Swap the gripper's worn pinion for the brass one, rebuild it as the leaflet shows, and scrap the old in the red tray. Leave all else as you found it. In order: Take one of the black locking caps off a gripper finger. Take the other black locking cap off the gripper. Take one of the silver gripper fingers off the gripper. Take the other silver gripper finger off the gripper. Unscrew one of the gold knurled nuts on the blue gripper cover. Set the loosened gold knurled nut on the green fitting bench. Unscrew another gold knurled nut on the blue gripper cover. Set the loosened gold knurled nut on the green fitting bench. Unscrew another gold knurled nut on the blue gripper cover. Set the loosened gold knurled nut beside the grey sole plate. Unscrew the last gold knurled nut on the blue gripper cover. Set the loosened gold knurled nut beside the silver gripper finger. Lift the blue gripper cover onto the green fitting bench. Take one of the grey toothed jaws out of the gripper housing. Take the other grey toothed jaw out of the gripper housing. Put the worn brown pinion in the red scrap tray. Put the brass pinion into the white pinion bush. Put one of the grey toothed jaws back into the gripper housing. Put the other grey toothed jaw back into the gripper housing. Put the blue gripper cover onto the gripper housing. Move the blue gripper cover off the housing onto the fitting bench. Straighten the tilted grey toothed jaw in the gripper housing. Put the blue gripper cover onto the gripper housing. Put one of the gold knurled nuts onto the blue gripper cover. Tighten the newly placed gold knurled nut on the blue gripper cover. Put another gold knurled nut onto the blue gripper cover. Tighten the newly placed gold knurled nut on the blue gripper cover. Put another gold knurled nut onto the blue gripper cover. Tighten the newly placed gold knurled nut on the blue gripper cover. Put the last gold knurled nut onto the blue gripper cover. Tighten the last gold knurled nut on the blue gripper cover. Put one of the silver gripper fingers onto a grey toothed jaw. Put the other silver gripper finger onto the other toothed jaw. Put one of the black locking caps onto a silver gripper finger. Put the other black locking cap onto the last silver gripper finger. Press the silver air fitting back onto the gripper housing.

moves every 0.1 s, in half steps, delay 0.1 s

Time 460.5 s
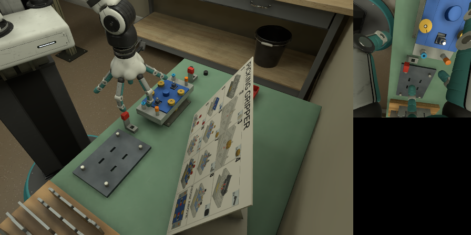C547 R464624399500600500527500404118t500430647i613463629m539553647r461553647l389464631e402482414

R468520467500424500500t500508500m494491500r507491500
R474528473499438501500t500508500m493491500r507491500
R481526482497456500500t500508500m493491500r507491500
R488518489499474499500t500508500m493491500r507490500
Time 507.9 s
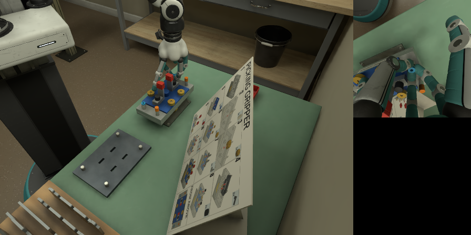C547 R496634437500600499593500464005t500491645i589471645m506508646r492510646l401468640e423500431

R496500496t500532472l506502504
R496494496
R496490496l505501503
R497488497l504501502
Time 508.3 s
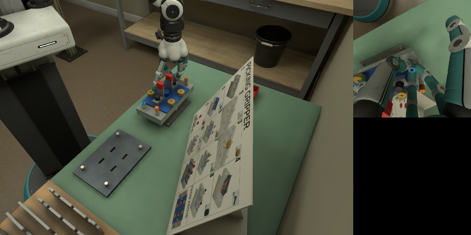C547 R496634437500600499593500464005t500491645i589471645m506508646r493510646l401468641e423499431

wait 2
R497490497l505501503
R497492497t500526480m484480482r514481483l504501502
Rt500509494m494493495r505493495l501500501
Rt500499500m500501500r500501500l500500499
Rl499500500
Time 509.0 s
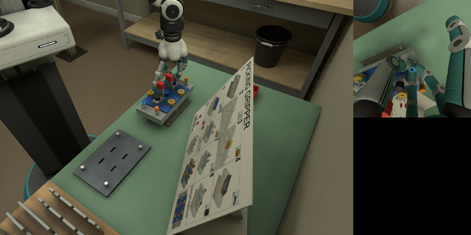C547 R495634437500600499593500464007t500489646i589471645m507508646r492510646l402468641e423499431

R499494499t500500499m500501499r500501499l499500500
Rm499500499r499500499
Rt500499499m500501499r498502500l498500499
Rt500494499i508498496m503506499r495505500l497499498
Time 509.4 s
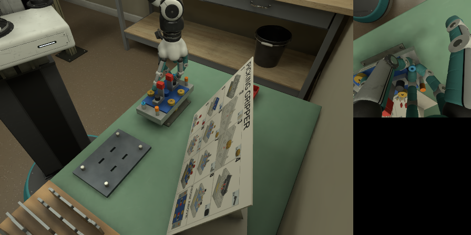C547 R495633436500600500593500464012t500487646i589471645m509511647r491512646l402469642e423499431

Rt500492500i515495491m504507499l490497492
Rt500493500i516495490m503506500r498504501l489496491
Rt500497501i514495490m501502501r500501501l482493483
Ri510497492l488496489
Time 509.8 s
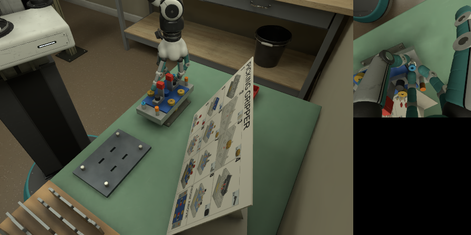C547 R496633436500600500593500464025t500479646i603467637m512517646r488517646l397467637e423499431

Ri507498494l492497493
Ri505499496l496499496
Ri503499498
R497496500l498499498
R497482500
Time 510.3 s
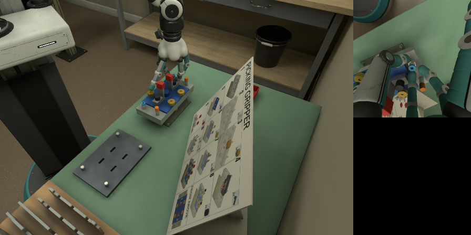C547 R496633436500600500593500464024t500479647i613464629m512516647r488516647l388464630e423499431

R497464500
R494440500l499500499
R489418498t500499500m501501500r499502500
R480396489t500495500m503504500r497504500
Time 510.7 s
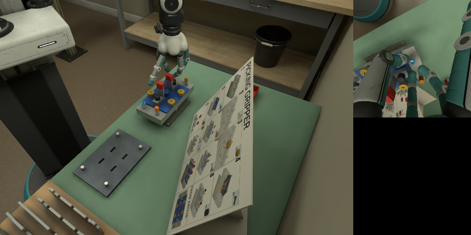C547 R495625436500600500593500464024t500479647i612464630m512516647r488516647l387463629e419495430

R470384483t500492500m505507500r495507500
R455384474t500489500m507509500r493509500
R447394469t500489500m507510500r493510500
R438422464t500489500m507510500r493510500
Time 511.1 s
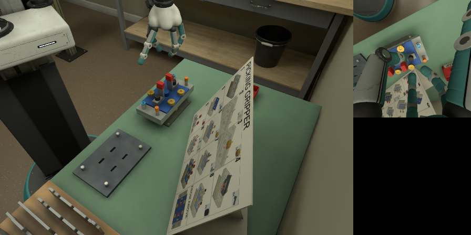C547 R489601433501600500593499464039t500472647i612464630m516522647r484522647l387463629e404482428

R434454460t500489500m507510500r493510500
R445478468t500488500m507510500r493510500
R464492480t500488500m507510500r492510500
R483498489t500488500m507510500r493510500
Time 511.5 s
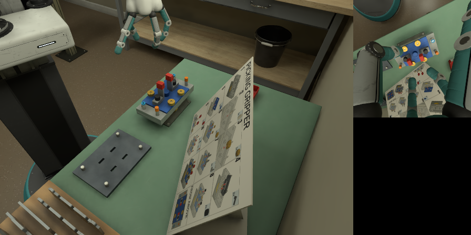C547 R476590425501600500593499464067t500458647i612464630m524533647r476533647l387463629e388474425

Rt500489500m507510500r493510500
Rt500489500m508510500r493510500
Rt500489500m508510500r493510500
Rt500489500m508510500r493510500
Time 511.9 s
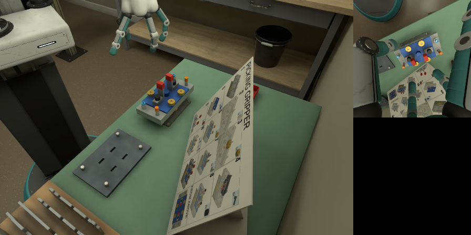C547 R474590423500600500593500464095t500444647i612464630m532545647r468545647l387463629e387474425

Rt500489500m507510500r493510500
Rt500488500m507510500r493510500
Rt500488500m507510500r493510500
Rt500488500m507510500r493509500
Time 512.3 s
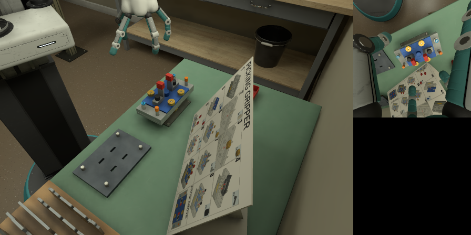C547 R474590423500600500593500464123t500430647i612464630m541556647r459556647l387463629e387474425

Rt500489500m507509500r493509500
Rt500489500m507509500r493509500
Rt500491500m505507500r494508500
hold
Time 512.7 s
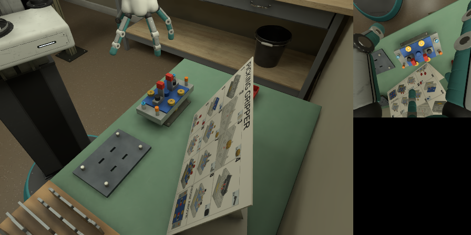C547 R474590423500600500593500464153t500415647i612464630m550568647r451568647l387463629e387474425

Rm501502500
hold
hold
hold
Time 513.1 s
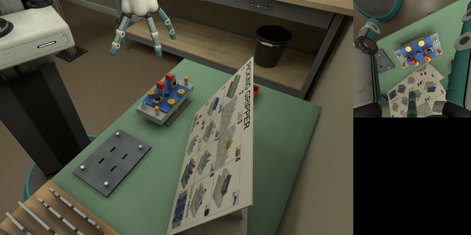C547 R474590423500600500593500464158t500409647i612464630m553573647r447573647l387463629e387474425

hold
hold
hold
hold
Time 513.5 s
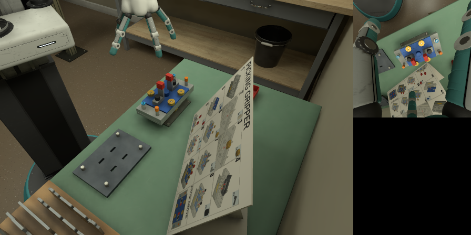C547 R474590423500600500593500464158t500409647i612464630m553573647r447573647l387463629e387474425

hold
hold
hold
hold
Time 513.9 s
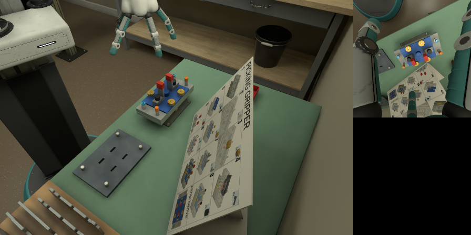C547 R474590423500600500593500464158t500409647i612464630m553573647r447573647l387463629e387474425

done
